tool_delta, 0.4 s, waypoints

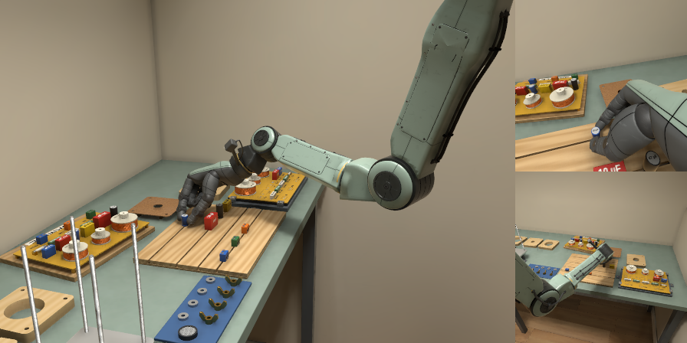R -174 468 1125, -44 78 -45, -71 1 70, 5, tips 19 38 149, 21 71 150, 8 52 82, -13 49 73. Camera 503, 0 30 95, 100 1 0

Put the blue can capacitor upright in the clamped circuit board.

R500500500500500500507t501496500i499507500m500500503r500499505
